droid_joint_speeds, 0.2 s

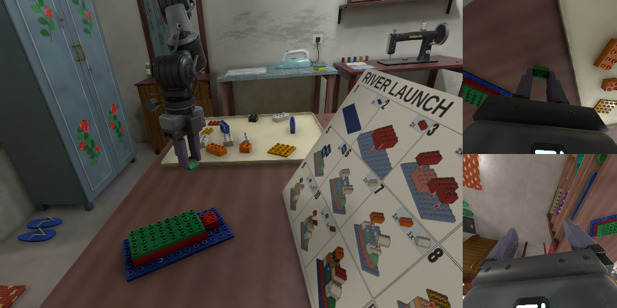R joints -22 5 -15 119 -15 -97 31, 280 -146 212, 0 0 -100, 0 100 0, 94. L joints -25 14 -6 98 -29 -69 69, 241 248 68, 0 0 -100, -51 86 0, 30. Torso joints 662. Base. Camera 809 172 351, -85 28 -45, 35 93 -9

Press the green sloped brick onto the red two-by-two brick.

[0.00, 0.00, 0.00, 0.00, 0.00, 0.00, 0.00, 0.00, 0.26, -0.27, 0.15, -0.18, 0.22, -0.19, 0.24, 0.79, 0.000, 0.000, 0.000, 0.00]
